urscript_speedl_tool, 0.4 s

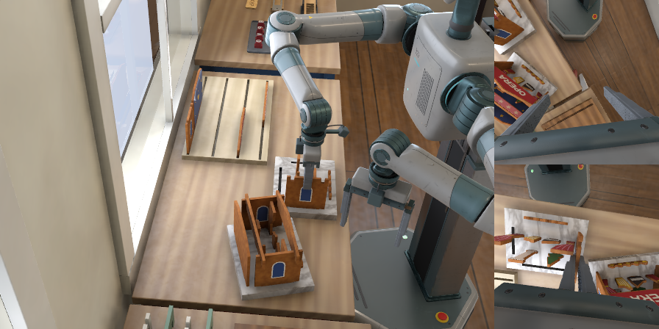R 211 1220 1332, 0 100 0, -8 0 -100, 7. L 332 1086 1021, 0 100 0, 89 0 -46, 128. Base. Camera 1343, 2 65 76, 100 -3 0

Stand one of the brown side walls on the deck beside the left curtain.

speedl(in_tool([-0.002, 0.002, 0.001, 0.00, 0.00, 0.00]), a=5) # right
rq_move(211) # right
speedl(in_tool([0.000, 0.000, 0.000, 0.00, 0.00, 0.00]), a=5) # left
rq_move(0) # left
set_base([0.000, 0.000, 0.000])
